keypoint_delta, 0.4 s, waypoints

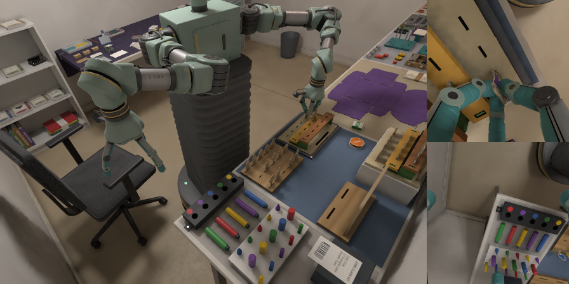R -248 473 457, 0 100 0, 85 0 53, 142, tips 0 -82 147, 71 41 147, -71 41 147. L 383 727 940, -5 100 4, -70 -6 71, 0, tips 0 9 147, 6 -5 145, -5 -5 146. Base. Camera 781, -6 68 73, 100 9 0

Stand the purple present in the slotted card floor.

R500500500500500500500500500i500500500 L500510500497499504503500497t500484490i485511488m516511488 B500500500
